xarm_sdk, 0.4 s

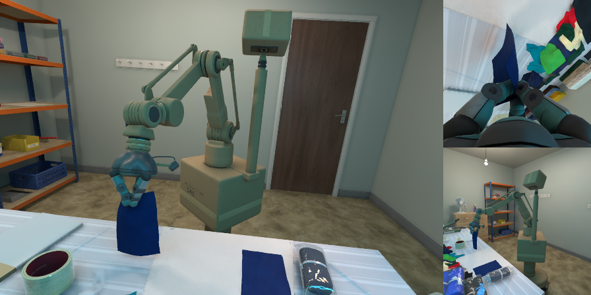R 599 337 939, 26 26 -93, 66 66 36, 0, tips 0 -12 118, 7 4 118, -8 4 119. Camera 756 847 1218, -64 -73 -26, -76 64 7
arm.set_servo_cartesian([598.7, 337.3, 938.8, 158.6, 0.1, 135.1])
arm.set_gripper_position(0)
arm.move_thumb(0.0, -11.7, 118.0)
arm.move_index(7.0, 4.0, 118.2)
arm.move_middle(-7.6, 4.4, 118.6)

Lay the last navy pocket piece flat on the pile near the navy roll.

arm.set_servo_cartesian([559.4, 429.9, 938.9, 158.2, -0.1, 135.1])
arm.set_gripper_position(62)
arm.move_thumb(0.0, 5.5, 104.1)
arm.move_index(-16.0, -9.0, 93.2)
arm.move_middle(15.4, -8.6, 93.1)
